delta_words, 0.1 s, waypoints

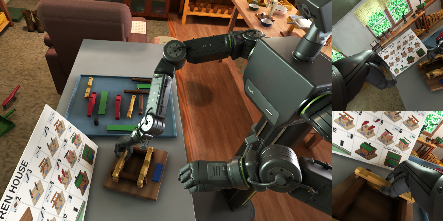R -92 788 471, -8 94 -32, -98 -1 22, 7, tips 13 26 105, 13 54 105, 6 37 55, -8 35 48, -18 35 44. L 111 486 241, -25 96 14, 97 25 -1, 18, tips 13 -18 104, 13 -61 105, 5 -37 62, -8 -34 56, -18 -33 50. Base. Camera 861, 8 72 69, 99 -11 0

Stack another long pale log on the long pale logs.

R down 4 tipnear 1 close 7t500504499i500496499m500500500r500500500l501499501 L up 1 away 1 tipaway 0 close 1t500499500i499500500m500500500r500500500l500500499 B500500500
